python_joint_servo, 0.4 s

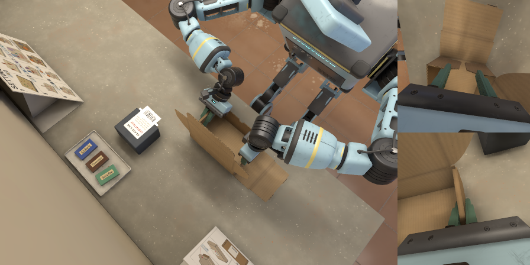R joints 111 42 -93 124 36 -82 87, 539 -148 33, 65 1 -76, 1 -100 0, 10. L joints 133 21 -101 92 -81 82 -21, 529 70 82, 0 -1 -100, 100 -1 0, 58. Torso joints 322. Base. Camera 891 162 1039, -28 -27 -92, -70 71 1
right.servo_j([1.936, 0.725, -1.620, 2.168, 0.637, -1.435, 1.517])
right.gripper.move(0.010)
left.servo_j([2.317, 0.373, -1.764, 1.609, -1.408, 1.433, -0.375])
left.gripper.move(0.058)
torso.move(0.322)
base.move(0.000, 0.000, 0.000)

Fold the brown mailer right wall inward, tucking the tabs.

right.servo_j([1.899, 0.722, -1.636, 2.144, 0.597, -1.403, 1.526])
right.gripper.move(0.008)
left.servo_j([2.315, 0.370, -1.765, 1.602, -1.408, 1.435, -0.380])
left.gripper.move(0.059)
